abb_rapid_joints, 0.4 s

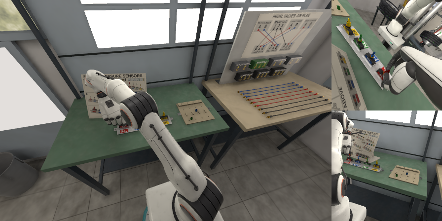R joints -28 46 56 -59 151 125, 560 253 914, 1 -1 -100, -94 -35 -1, 0, tips 24 51 154, 26 81 156, 9 64 89, -14 61 80, -31 59 73. Torso joints 422. Base. Camera 20 133 1492, 68 -21 -70, -30 -95 0
MoveAbsJ [-27.7,46.4,56.1,-58.5,150.6,125.4], vmax, fine, tool0;
g_MoveTo 0.0;
Set_thumb [24.3,51.4,153.5];
Set_index [25.8,81.0,155.8];
Set_middle [9.4,64.1,89.3];
Set_ring [-14.3,60.5,79.5];
Set_little [-31.4,59.0,72.6];
Set_torso [421.7];
Set_base [0.0,0.0,0.0];

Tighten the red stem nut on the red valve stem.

MoveAbsJ [-23.7,46.0,56.9,-43.7,144.9,144.9], vmax, fine, tool0;
Set_thumb [24.3,51.4,153.4];
Set_middle [9.4,64.2,89.4];
Set_ring [-14.4,60.9,79.1];
Set_little [-30.2,59.0,73.1];
Set_base [0.1,0.1,0.0];
